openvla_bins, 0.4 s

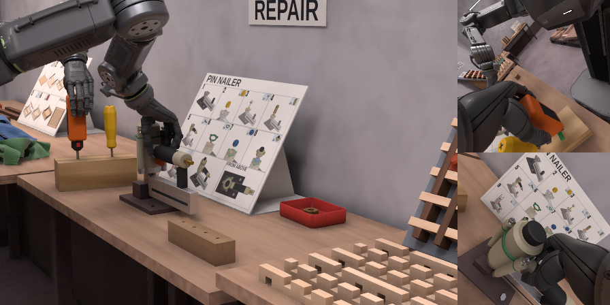R -150 -6 1607, 2 99 11, 80 -8 59, 24, tips 13 20 104, 19 56 105, 4 57 105, -11 56 101, -23 52 92. L -370 -102 1775, 1 98 19, -33 -17 93, 63, tips 12 -2 105, 18 -77 106, 4 -77 105, -11 -77 102, -23 -76 91. Base. Camera 422, 0 -98 -19

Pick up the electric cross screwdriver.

128 128 128 128 128 128 29 128 128 128 128 128 128 128 128 128 128 128 128 128 128 128 128 128 128 128 128 128 131 128 119 128 128 136 128 128 138 128 128 138 128 127 140 128 128 128 128
